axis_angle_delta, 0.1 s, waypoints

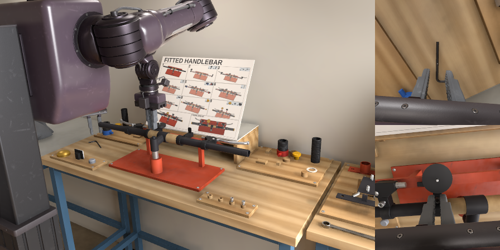R 460 22 135, 0 0 -100, 0 -100 0, 8. L 487 368 52, -5 -7 -100, -83 56 0, 27. Base. Camera -479 -784 545, 78 54 -32, 55 -83 -5

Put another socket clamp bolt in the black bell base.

right position: -0.1 0.0 -0.1; rotation: 0.12 -0.09 0.99 0.3; gripper: 1.8
left position: 0.0 -0.1 0.0; rotation: 0.29 -0.60 -0.74 0.2
base: 0.0 0.0 0.0
